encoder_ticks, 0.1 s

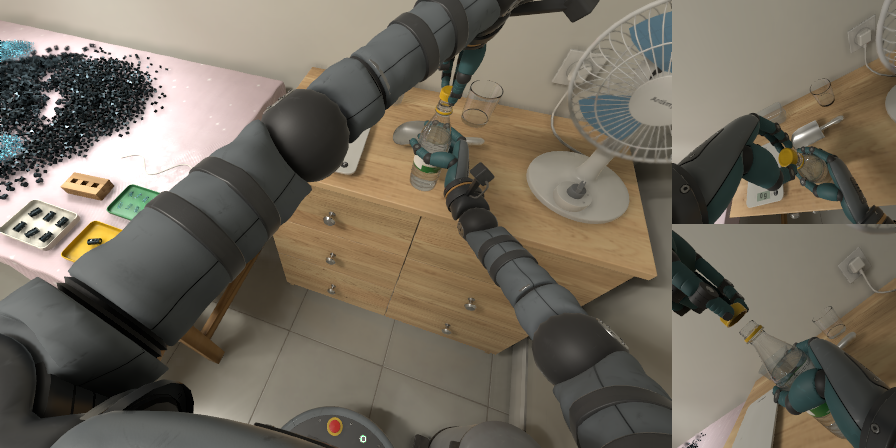R joints 52 4 -64 31 -138 -23 -91, 671 43 116, 40 91 -8, 91 -39 14, 27, tips 15 31 122, 21 84 126, 4 62 124, -12 72 122, -27 89 109. L joints 86 -8 -49 34 24 -79 47, 658 11 241, 5 -2 -100, -97 -24 -4, 24, tips 16 -26 124, 24 -64 125, 6 -67 125, -10 -43 56, -22 -42 51. Torso joints 732. Camera 125 24 561, 53 20 -82, 34 -94 0
2638,2088,1321,2399,476,1784,1014,27,15,31,122,21,84,126,4,62,124,-12,72,122,-27,89,109,3025,1955,1489,2436,2321,1144,2585,24,16,-26,124,24,-64,125,6,-67,125,-10,-43,56,-22,-42,51,732

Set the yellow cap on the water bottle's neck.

2638,2088,1321,2400,476,1785,1012,12,15,45,119,21,81,126,4,52,120,-12,71,122,-27,87,110,3025,1948,1489,2417,2320,1158,2583,9,17,-41,121,23,-57,123,6,-60,123,-11,-43,55,-22,-42,51,732
